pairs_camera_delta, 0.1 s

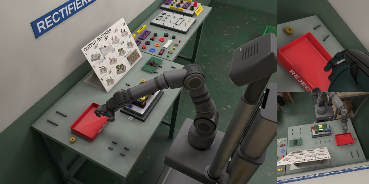R -171 136 1197, 1 70 71, -89 -32 32, 24, tips 13 15 91, 13 65 91, 6 37 62. Base. Camera 1032, 0 -71 -71

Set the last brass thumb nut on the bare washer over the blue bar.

position x=-74 y=+48 z=-13 rotation rx=-0.4 ry=-7.1 rz=-6.4 thumb thumb_x=+0 thumb_y=+0 thumb_z=+0 index index_x=+1 index_y=+0 index_z=+1 middle middle_x=+0 middle_y=+0 middle_z=-1 | base forward=+0 left=+0 turn_left=+0.0
